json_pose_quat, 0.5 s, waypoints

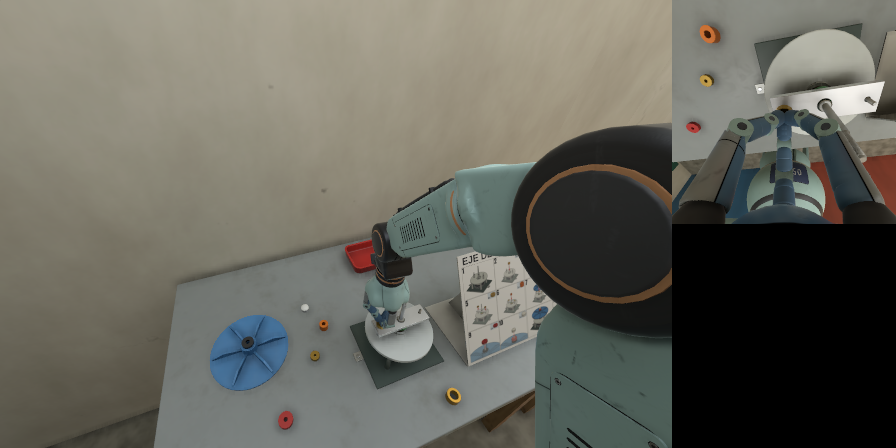R 408 46 153, 1 0 -100, -44 -90 0, 0, tips 0 -7 147, 6 4 147, -7 4 147. Base. Camera 58 200 721, 79 -9 -61, -12 -99 0
{"arm": {"position": [0.408, 0.046, 0.153], "rotation": [0.001, 0.975, -0.224, 0.004], "gripper": 0.000, "thumb": [0.000, -0.007, 0.147], "index": [0.006, 0.004, 0.147], "middle": [-0.007, 0.004, 0.147]}, "base": [0.000, 0.000, 0.000]}

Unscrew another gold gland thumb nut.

{"arm": {"position": [0.408, 0.046, 0.143], "rotation": [0.000, 0.923, -0.384, 0.003], "thumb": [0.000, -0.003, 0.145], "index": [0.001, 0.001, 0.144], "middle": [-0.002, 0.002, 0.144]}}
